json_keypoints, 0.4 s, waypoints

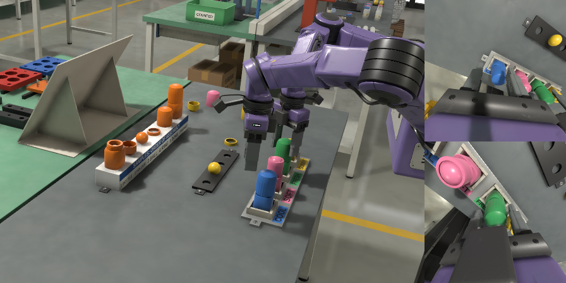R 393 1 96, 0 0 -100, 82 -57 0, 58. L 453 230 154, 0 0 -100, 21 -98 0, 52. Base. Camera 318 1276 682, 19 -88 -42, -96 -25 9
{"right": {"points": [393.2, 0.9, 216.5, 360.8, 23.4, 96.6, 425.0, -21.2, 96.4]}, "left": {"points": [453.3, 230.5, 274.3, 460.2, 195.5, 154.3, 445.4, 265.5, 154.3]}, "base": [0.0, 0.0, 0.000]}

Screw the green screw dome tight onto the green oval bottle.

{"right": {"points": [393.5, 0.0, 216.2, 359.9, -19.3, 96.1, 426.8, 21.1, 96.3]}, "left": {"points": [453.2, 230.3, 274.0, 460.1, 195.2, 154.0, 445.3, 265.3, 154.1]}, "base": [-0.1, 0.0, 0.000]}
